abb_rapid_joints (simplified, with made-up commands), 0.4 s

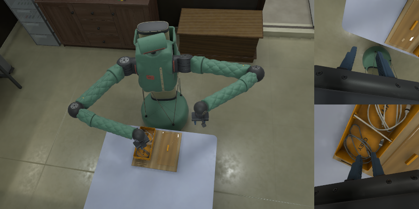R joints 100 38 -99 111 96 -85 -145, 707 -85 116, 0 0 -100, -60 80 0, 22. L joints 121 66 -102 123 -71 96 -124, 599 330 277, 0 0 -100, -1 -100 0, 47. Torso joints 459. Base. Camera 1395 239 1889, -51 -11 -85, -3 99 -11
T_ROB_R: MoveAbsJ [100.2,38.3,-98.9,111.3,96.2,-84.5,-144.7], v10, fine, tool0;
T_ROB_R: g_MoveTo 21.7;
T_ROB_L: MoveAbsJ [120.9,66.3,-102.4,123.3,-71.3,96.3,-123.6], v10, fine, tool0;
T_ROB_L: g_MoveTo 46.7;
Set_torso [458.6];
Set_base [0.0,0.0,0.0];

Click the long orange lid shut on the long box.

T_ROB_R: MoveAbsJ [100.5,38.3,-98.3,109.4,96.8,-85.4,-146.6], v50, fine, tool0;
T_ROB_L: MoveAbsJ [120.9,66.4,-102.4,123.4,-71.4,96.3,-123.6], v10, fine, tool0;
